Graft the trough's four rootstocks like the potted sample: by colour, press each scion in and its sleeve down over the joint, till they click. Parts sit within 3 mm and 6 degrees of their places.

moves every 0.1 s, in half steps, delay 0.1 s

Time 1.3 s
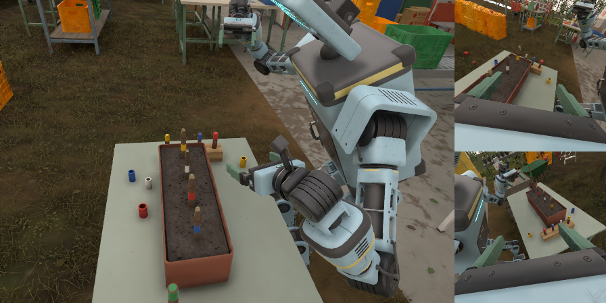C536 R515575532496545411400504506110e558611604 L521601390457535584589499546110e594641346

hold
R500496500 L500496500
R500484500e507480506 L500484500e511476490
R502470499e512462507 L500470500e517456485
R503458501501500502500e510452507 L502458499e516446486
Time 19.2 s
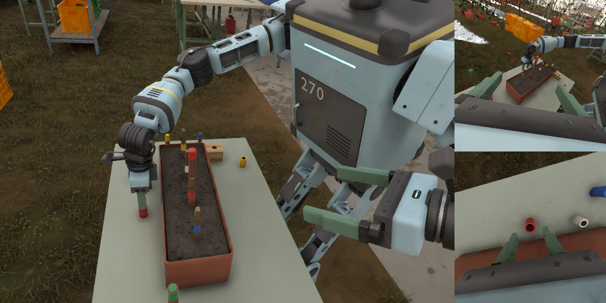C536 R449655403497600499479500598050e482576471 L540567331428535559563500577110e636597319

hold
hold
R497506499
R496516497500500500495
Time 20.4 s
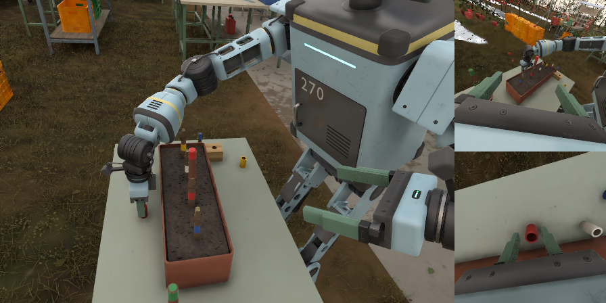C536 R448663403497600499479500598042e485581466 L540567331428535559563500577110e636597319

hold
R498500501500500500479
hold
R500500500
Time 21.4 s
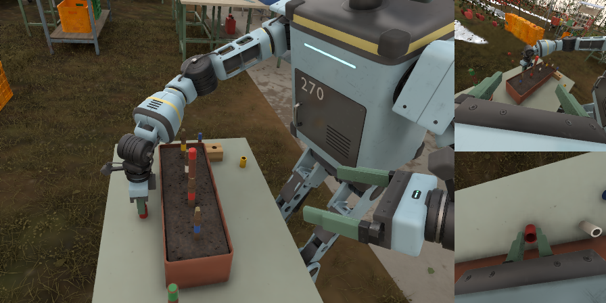C536 R448661403497600499479500598024e484579468 L540567331428535559563499577110e636597319

R504418500
R510402502
R518398505
R529396506500496500500e476442533
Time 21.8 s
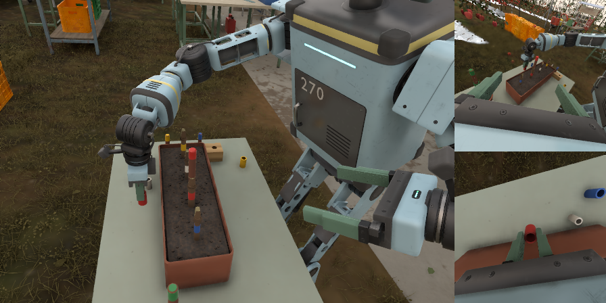C536 R450643403496600499479500598024e478569475 L540567331428535559563500577110e636597319

R540402505502490499500
R554408508502488499500
R564414510499486498500
R571418511499484498500
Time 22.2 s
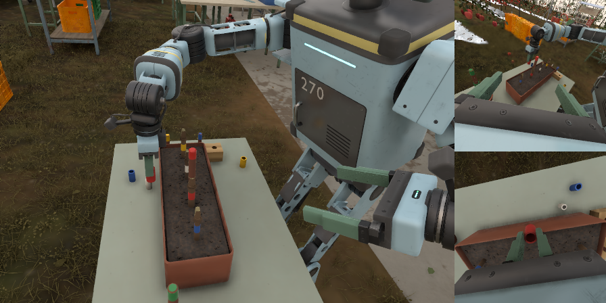C536 R460621405496600499472500596024e475558483 L540567331428535559563499577110e636597319

R573422510502484499500
R576422506502482499500
R578422505501482497500
R577424504499482498500
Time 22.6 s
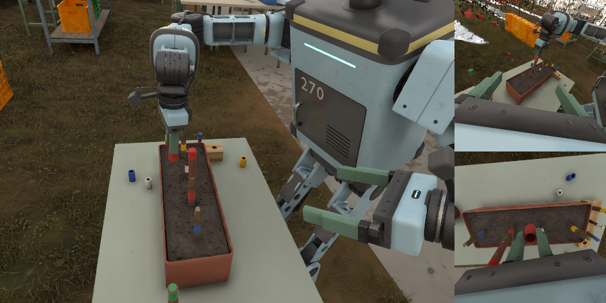C536 R476604407496600498460500592024e474550485 L540567331428535560563499577110e636597319

R577424499500482500500
R575424487502482499500
R568430470501484497500
R545448446499488498500
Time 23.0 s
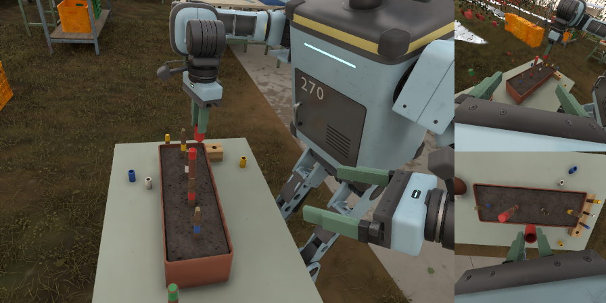C536 R493587406497600498448500586024e475542479 L540567331428535559563500577110e636597319

R519470432500492500500
R497492446500494500500
R485506472
R487508491
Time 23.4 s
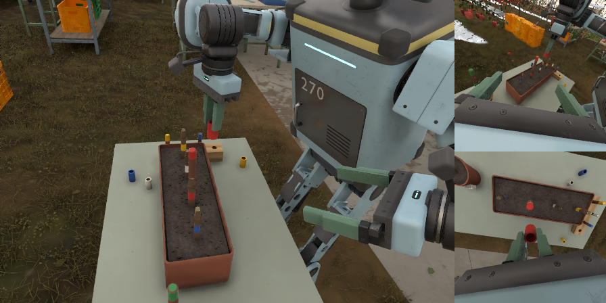C536 R496582394497600498443500582024e478540469 L540567331428535559563499577110e636597319

hold
hold
hold
R489502496
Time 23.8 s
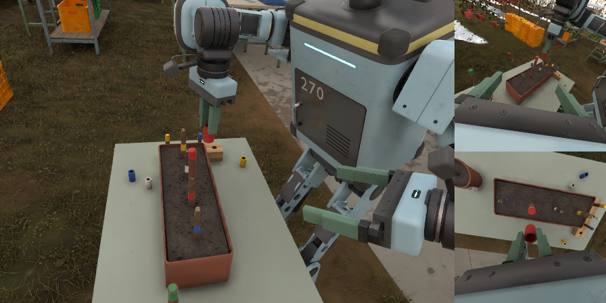C536 R495583393497600498443500582024e478540469 L540567331428535559563500577110e636597319

R477504493
R464508488
R457510485502500499500
R468516488
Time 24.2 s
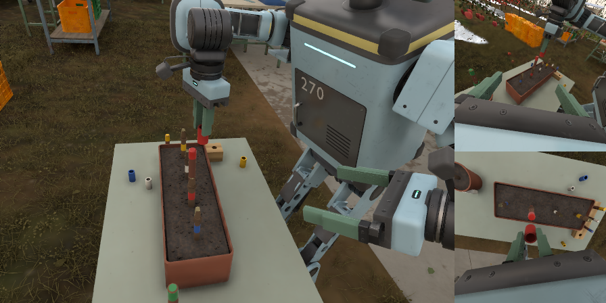C536 R489584391497600498443500582024e478541468 L540567331428535559563500577110e636597319

R487518495
R496512500
hold
hold
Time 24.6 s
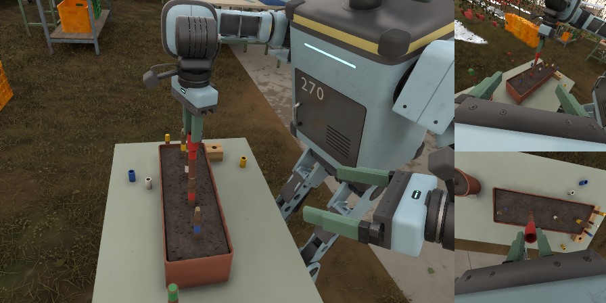C536 R486587390497600499443500582024e478543468 L540567331428535559563500577110e636597319

hold
R500512500
R500526500
R500546500
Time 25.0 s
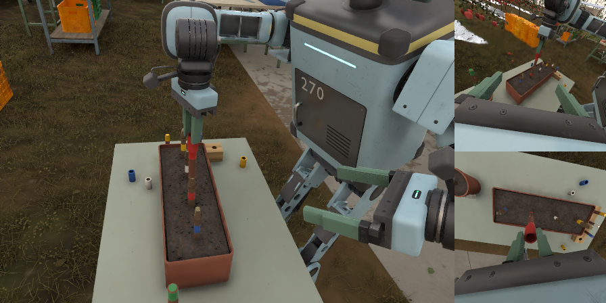C536 R486589390497600499443499582024e478544468 L540567331428535559563500577110e636597319

R500562500
R502570499
R502572499
R502572499e501530502
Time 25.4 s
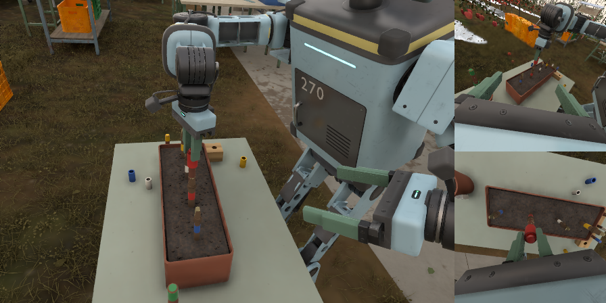C536 R486604390497600499443499582024e478552468 L540567331428535559563500577110e636597319

R502568499
R499550498
R502534499499502498500
R502516499
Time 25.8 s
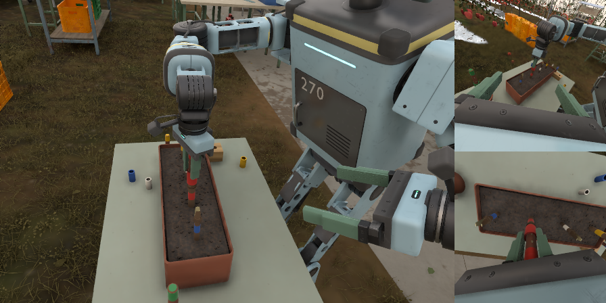C536 R486615391498600499444500583024e478557468 L540567331428535559563500577110e636597319

hold
hold
R500506500
R500510500
R500514500
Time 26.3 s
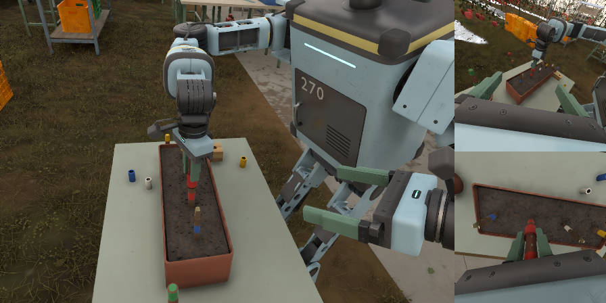C536 R486617391498600499444500583024e478558468 L540567331428535559563500577110e636596319

R500518500
R500524500
R500530500
hold
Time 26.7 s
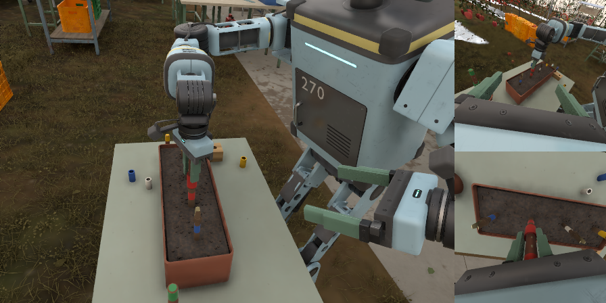C536 R486617391498600498444500583024e478558468 L540567332428535559563500577110e636597319

hold
R500518500
R500506500500500500518
R500504500
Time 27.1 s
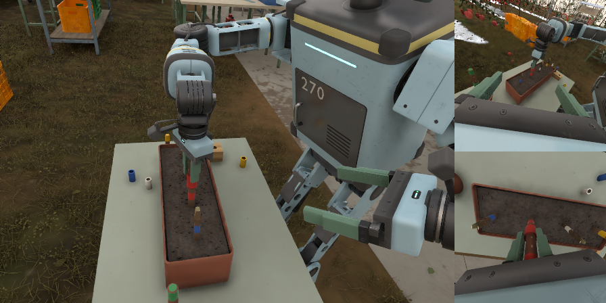C536 R486617391498600499444500583031e478558468 L540567331428535559563499577110e636597319

hold
hold
R500504500
hold
hold
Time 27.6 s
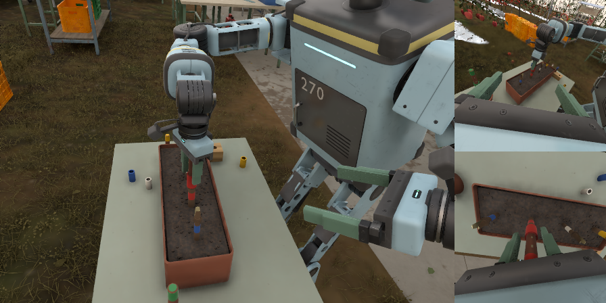C536 R486617390498600498444500583042e478558468 L540567331428535559563500577110e636597319

R500496500
R500490500
R500482500
R500484500
R500490500
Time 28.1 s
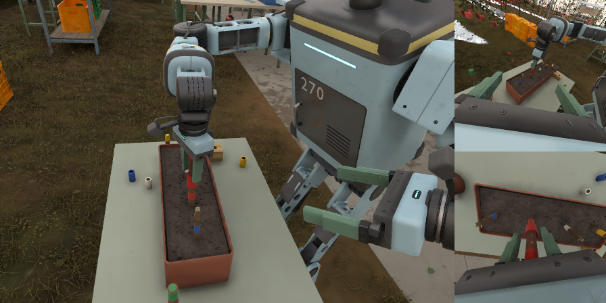C536 R486614390498600498444500583042e478556468 L540567331428535559563500577110e636596319

hold
hold
R500500500500500500479
hold
hold
